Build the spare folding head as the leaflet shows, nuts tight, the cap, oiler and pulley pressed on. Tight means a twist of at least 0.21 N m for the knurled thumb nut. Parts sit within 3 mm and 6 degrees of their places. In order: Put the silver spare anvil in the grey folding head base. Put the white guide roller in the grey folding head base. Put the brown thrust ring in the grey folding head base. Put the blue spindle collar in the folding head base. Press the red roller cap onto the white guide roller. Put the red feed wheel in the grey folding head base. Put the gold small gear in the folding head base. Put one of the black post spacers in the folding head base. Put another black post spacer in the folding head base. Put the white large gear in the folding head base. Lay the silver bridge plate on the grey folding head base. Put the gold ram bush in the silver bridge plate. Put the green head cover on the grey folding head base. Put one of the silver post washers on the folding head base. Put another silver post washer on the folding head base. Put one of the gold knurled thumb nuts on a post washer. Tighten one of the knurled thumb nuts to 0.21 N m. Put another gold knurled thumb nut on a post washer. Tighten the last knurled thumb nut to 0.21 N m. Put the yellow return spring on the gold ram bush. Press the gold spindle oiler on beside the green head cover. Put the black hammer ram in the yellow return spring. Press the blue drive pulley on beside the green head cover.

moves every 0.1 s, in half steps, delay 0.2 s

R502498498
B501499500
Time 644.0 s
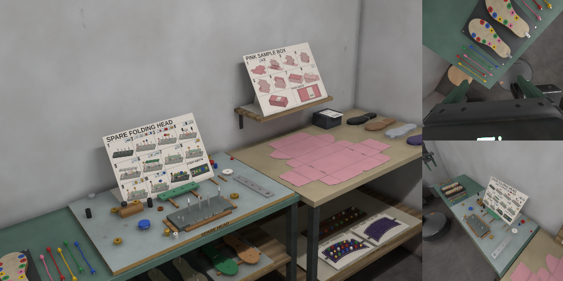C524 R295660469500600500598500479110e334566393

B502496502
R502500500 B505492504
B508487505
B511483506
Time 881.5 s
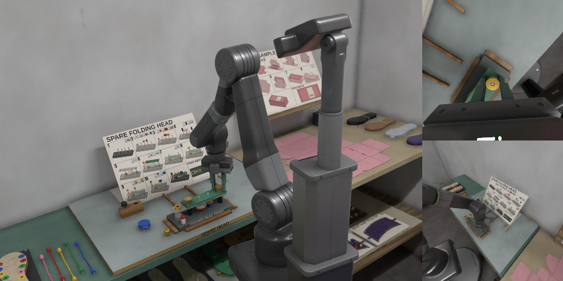C524 R492703599500600500592500461029e513570548

R502498500500610500500
R502498500500610500500
R502498500500608500500
R502498500500608500500
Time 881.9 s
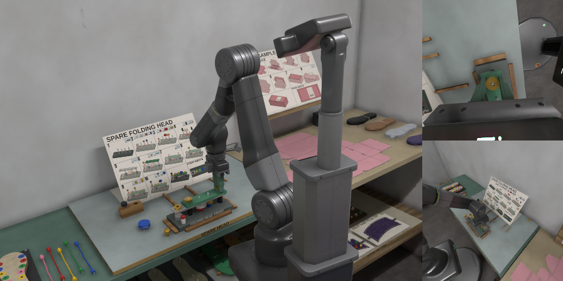C524 R492703599500600500533500406029e513570548

R502498500500604500500
R502498500500586500500
R502498500500562500500
R502498500500532500500
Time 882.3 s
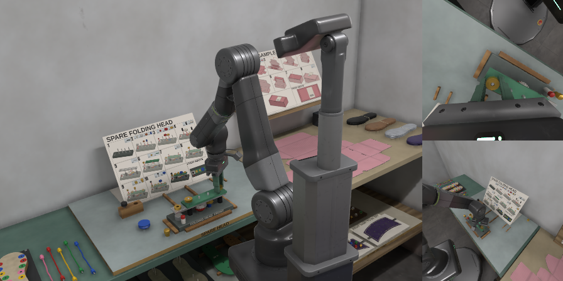C524 R492703599500600500456500410029e513570548

R502498500500510500500
hold
hold
R502498500500500500510
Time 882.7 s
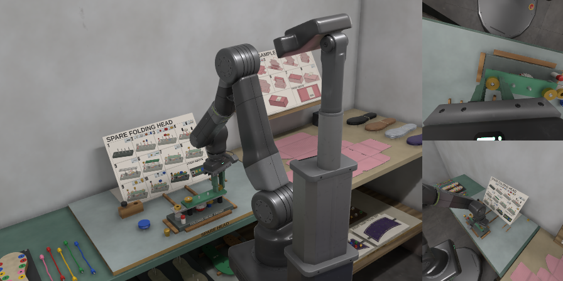C524 R492703599500600500438500422029e513570548

R502498500500500500509
R502498500500498500500
hold
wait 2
R500500498500488500500
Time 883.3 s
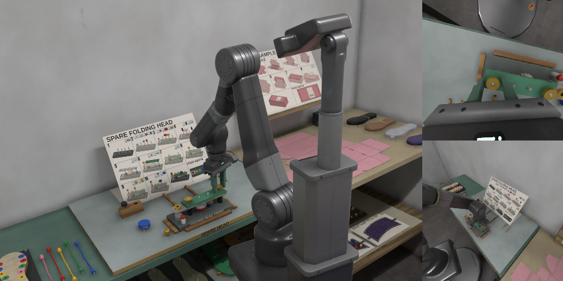C524 R492703599500600500438500422039e513570548

R500500498500466500500
R502500498500440500500
R502500500500414500500
R502498500500400500500
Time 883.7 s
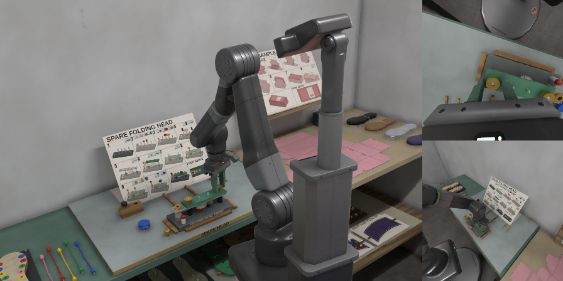C524 R492703599500600500448500415038e513570548

R500498500500396500500
R500500498500396500500
R502500498500396500500
R502498500500396500500
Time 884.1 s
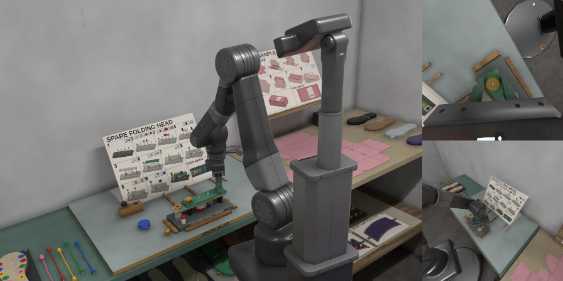C524 R492703599500600500517500401038e513570548

R502498500500396500500
R500500498500396500500
R500500498500394500500
R502498500500394500500
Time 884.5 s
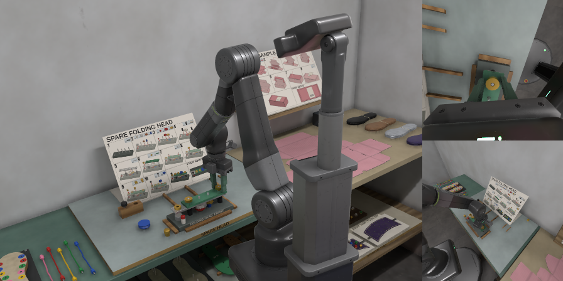C524 R492703599500600500582500443038e513570548

R502498500500396500500
R500500500500396500500
R500500498500396500500
R502498498500396500500
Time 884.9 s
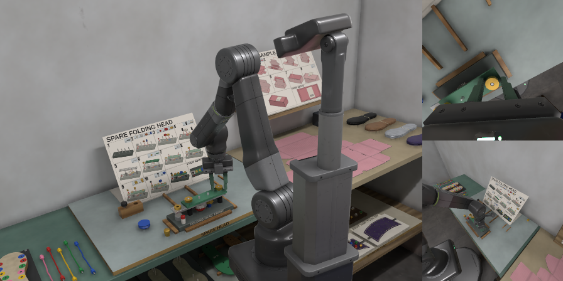C524 R492703599500600500598500520038e513570548

R502498500500396500500
R500500500500396500500
R500500498500394500500
R502500498500394500500
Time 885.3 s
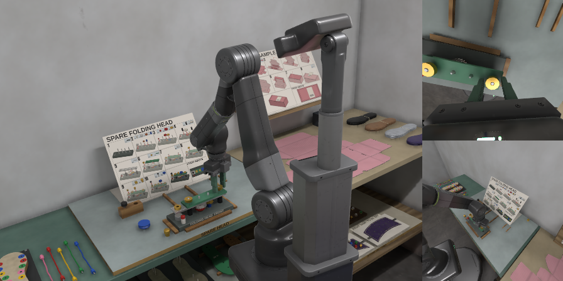C524 R492703599500600500545500589038e513570548

R502498500500396500500
R500498500502396500500
R500500500502396500500
R502500498500396500500
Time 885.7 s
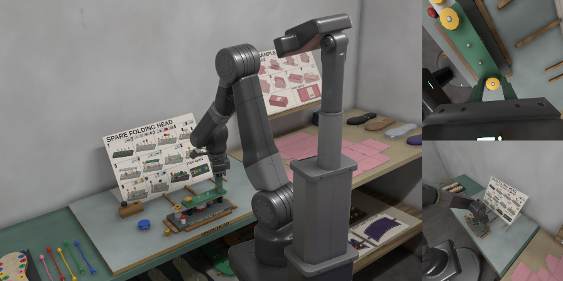C524 R492703599500600500476500597038e513570548

R502498500500396500500
R502498500500396500500
R500500498500394500500
R500500498500406500500
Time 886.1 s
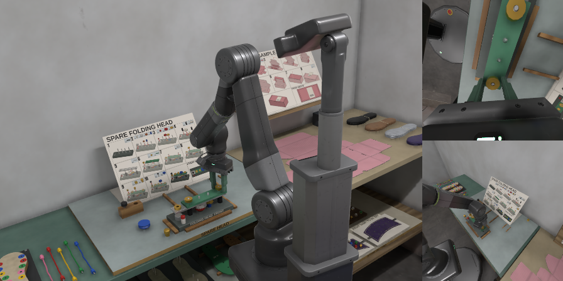C524 R492703599500600500414500550038e513570548

R502498500500430500500
R502498500500456500500
R500500500500480500500
R500500498
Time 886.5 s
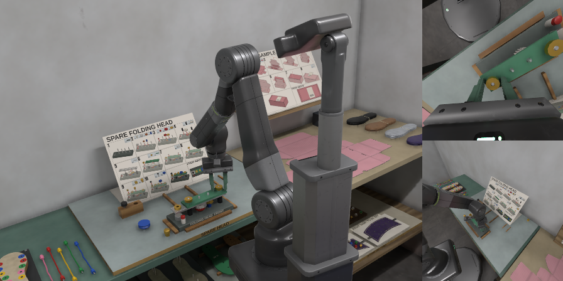C524 R492703599500600500401500484038e513570548

hold
R502498498500502500462
hold
hold
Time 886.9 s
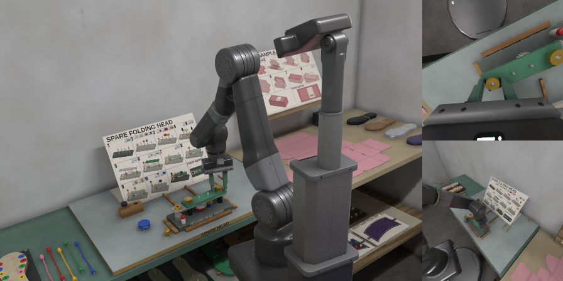C524 R492703599500600500403500476038e513570548

hold
R502500500
hold
R502500500500512500500
R502500500500532500500
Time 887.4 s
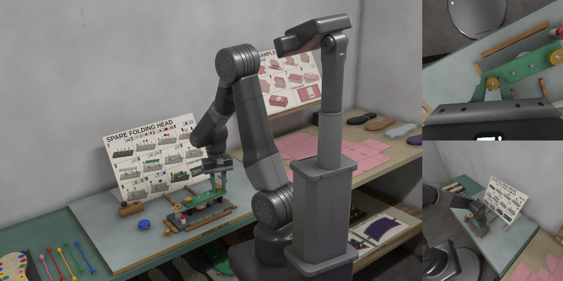C524 R492703599500600500403500476028e513570548

R502500500500558500500
R502500500500582500500
R502500500500598500500
R502500500500602500500
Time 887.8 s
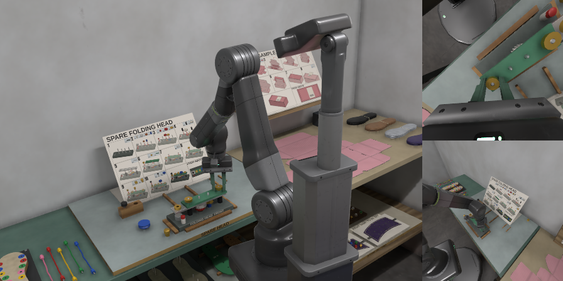C524 R492703599500600500402500518028e513570548

R502500500500602500500
R502500500500604500500
R502500500500604500500
R502500500500602500500
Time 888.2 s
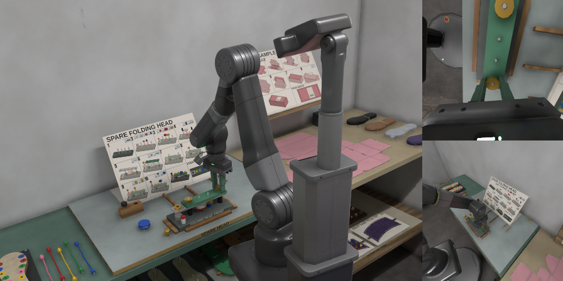C524 R492703599500600500435500576028e513570548

R502500500500602500500
R502500500500604500500
R504500500500602500500
R504500500500602500500
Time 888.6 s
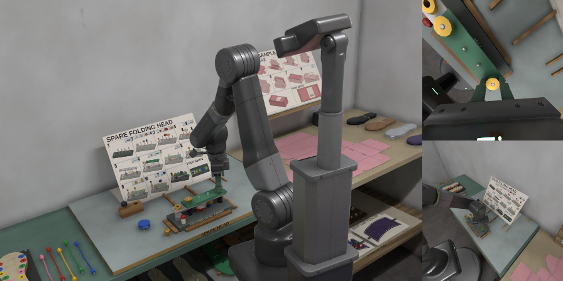C524 R492703599500600500508500600028e513570548

R504500500500602500500
R502500498500602500500
R502500498500602500500
R502500498500602500500
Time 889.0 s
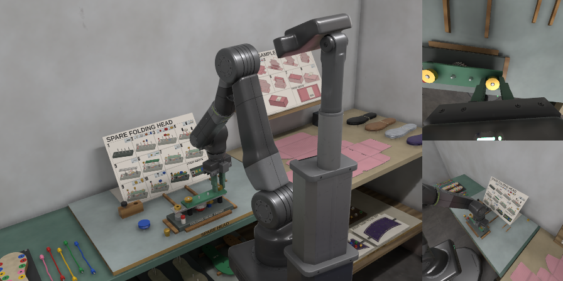C524 R492703599500600500576500565028e513570548

R502500498500602500500
R502500498500602500500
R502500498500590500500
R502500498500570500500
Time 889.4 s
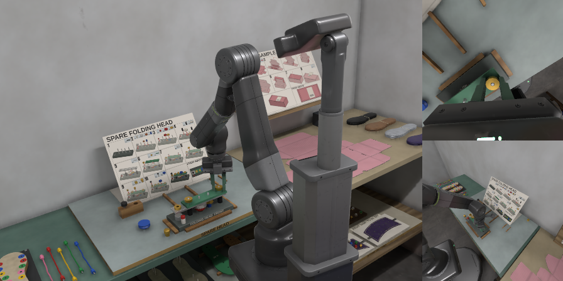C524 R492703599500600500600500493028e513570548

R502500498500544500500
R502500498500520500500
hold
hold
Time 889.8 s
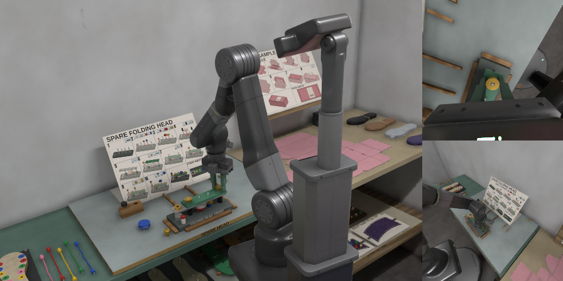C524 R492703599500600500586500450028e513570548

R502500498500524500500
R502500498500544500500
R502500498500532500500
hold
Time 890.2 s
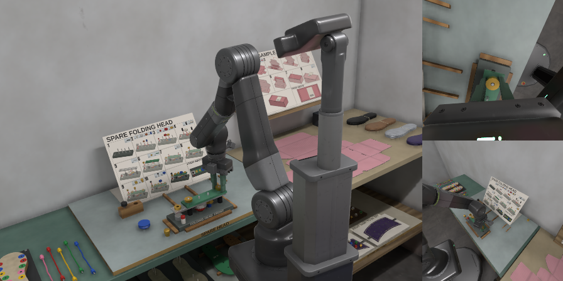C524 R492703599500600500576500435028e513570548

hold
R502500498500526500500
R502500498500546500500
R502500498500532500500
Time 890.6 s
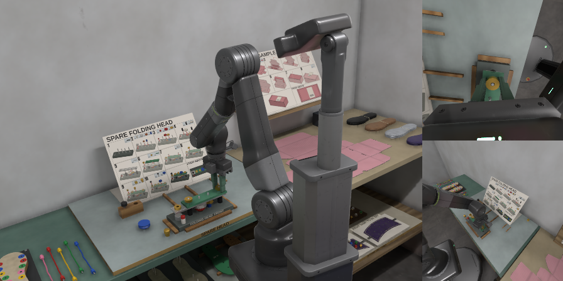C524 R492703599500600500570500429028e513570548

hold
hold
R502500498500526500500
R502500498500546500500
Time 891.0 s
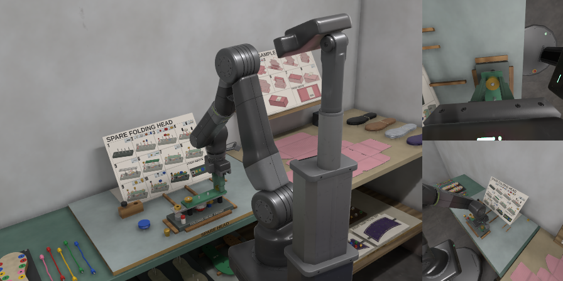C524 R492703599500600500555500417028e513570548

R502500498500532500500
hold
R502500498500502500500
hold
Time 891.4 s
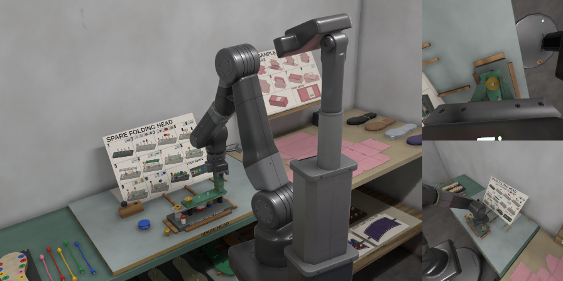C524 R492703599500600500535500406028e513570548

hold
R502500500500524500500
R502500500500546500500
R502500500500532500500
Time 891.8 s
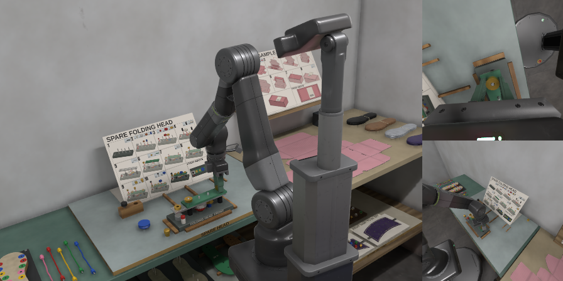C524 R492703599500600500532500405028e513570548

R500500500500510500500
hold
hold
R502500500500526502500
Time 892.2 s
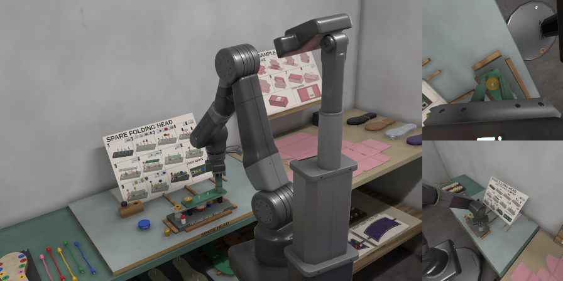C524 R492703599500600500513500401028e513570548

R502500500500546502500
R502500500500532500500
R502500500500512500500
hold
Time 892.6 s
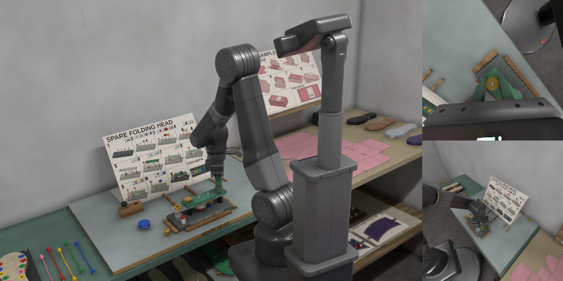C524 R492703599500600500493500400028e513570548

hold
R502500500500524500500
R500500500500546500500
R500500500500534500500
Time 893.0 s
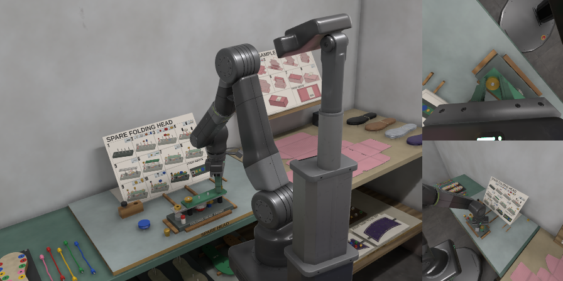C524 R492703599500600500483500402028e513570548

hold
hold
R502500500500526500500
R502500500500546500500
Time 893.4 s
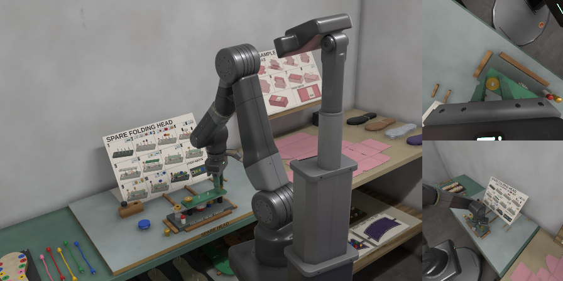C524 R492703599500600500468500405028e513570548

R502500500500532500500
hold
R502500500500502500500
hold
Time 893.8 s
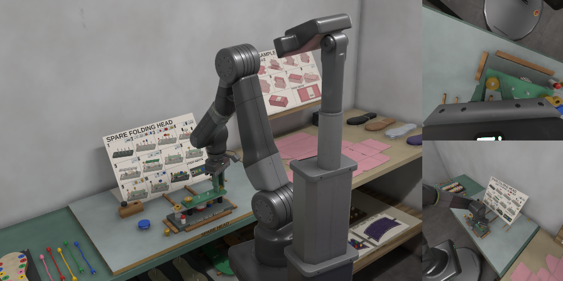C524 R492703599500600500448500415028e513570548

R502500500500500500510
hold
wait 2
R500498500500496500500
R500498498500478500500
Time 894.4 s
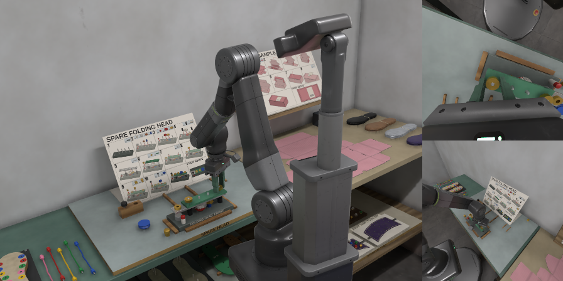C524 R492703599500600500448500415038e513570548

R500500498500454500500
R502500500500426500500
R502498500500404500500
R500498498500396500500
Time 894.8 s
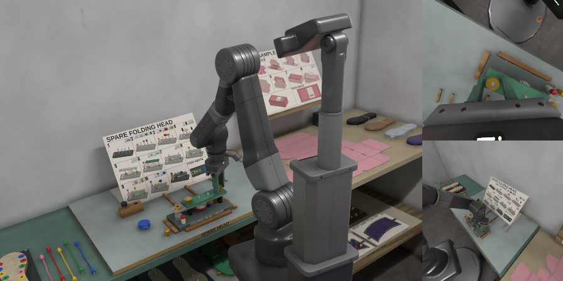C524 R492703599500600500464500407038e513570548

R500500498500394500500
R500500500500394500500
R502500500500394500500
R502498500500394500500
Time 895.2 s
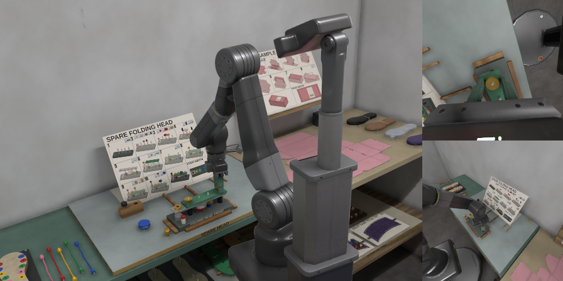C524 R492703599500600500548500412038e513570548

R502498498500398500500
R500500498500416500500
R500500500500440500500
R500498500500468500500
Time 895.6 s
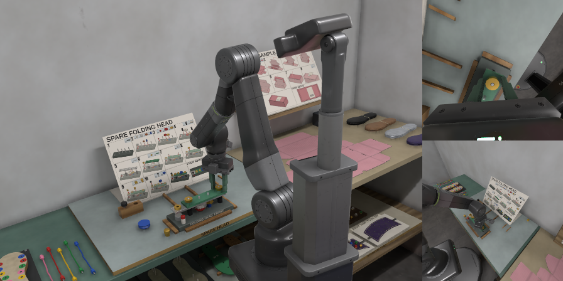C524 R492703599500600500593500464038e513570548

hold
hold
R502500500500500500461
hold
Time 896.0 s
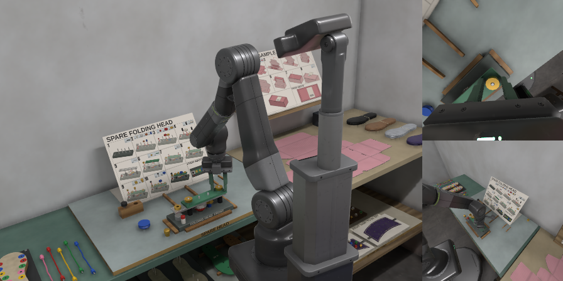C524 R492703599500600500600500492038e513570548

hold
hold
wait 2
R502500498500502500500
R502500498500514500500
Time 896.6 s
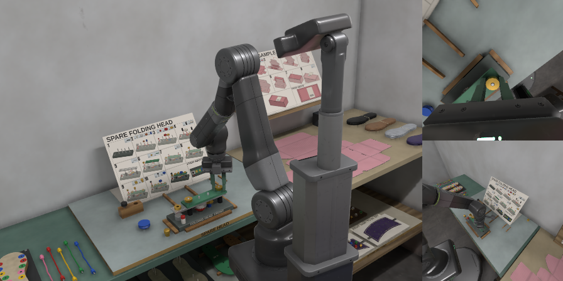C524 R492703599500600500600500492028e513570548

R502500498500526500500
R502500500500540500500
R502500500500552500500
R502500500500546500500
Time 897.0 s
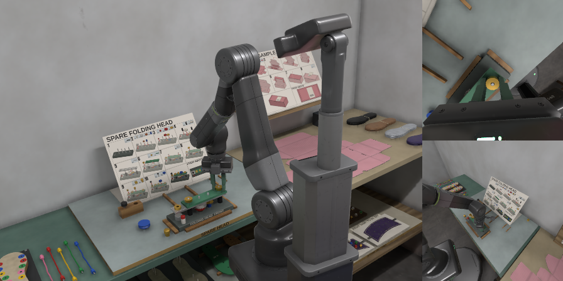C524 R492703599500600500597500478027e513570548

R502500500500532500500
R502500500500518500500
hold
hold
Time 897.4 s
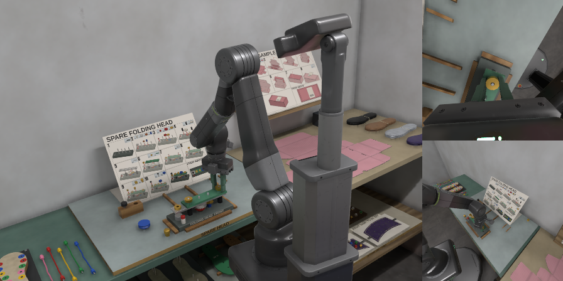C524 R492703599500600500586500450027e513570548

R502500500500524500500
R502500500500546500500
R502500500500534500500
hold
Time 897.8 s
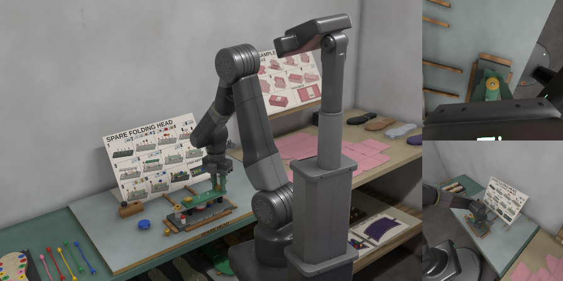C524 R492703599500600500579500438027e513570548

hold
R502500500500524500500
R502500500500546500500
R502498500500534500500
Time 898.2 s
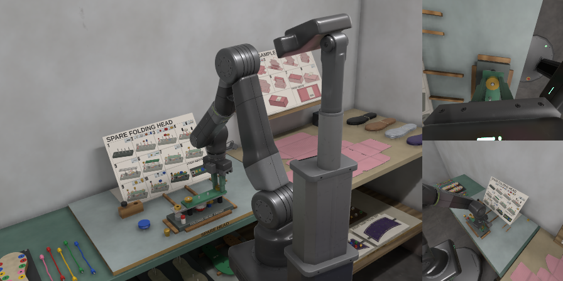C524 R492703599500600500570500429027e513570548

hold
hold
R502498500500524500500
R502498500500546500500
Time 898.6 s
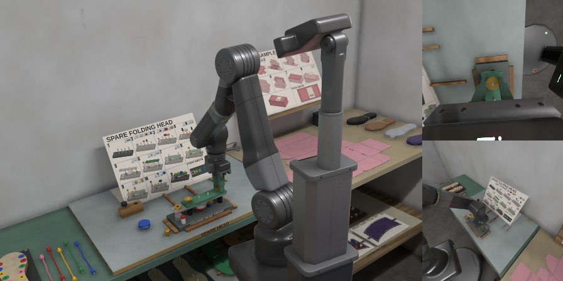C524 R492703599500600500555500416027e513570548

R502498500500534500500
hold
hold
R502498500500524500500
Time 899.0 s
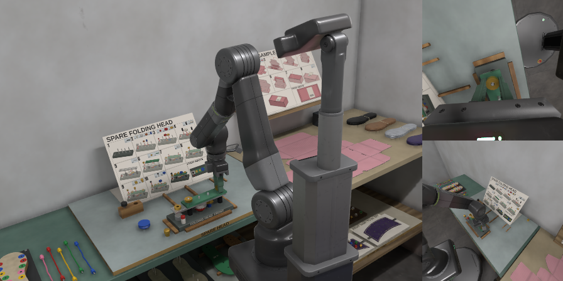C524 R492703599500600500535500406027e513570548

R502498500500546500500
R502498500500534500500
hold
hold
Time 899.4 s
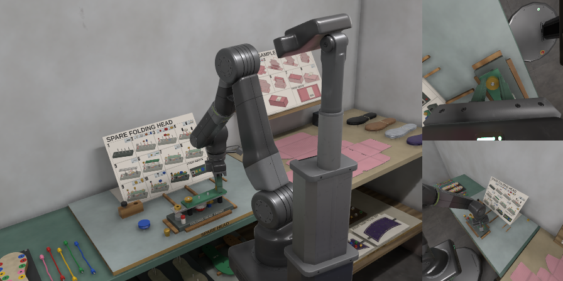C524 R492703599500600500514500401027e513570548

R502498500500524500500
R502498500500546500500
R502498500500534500500
hold
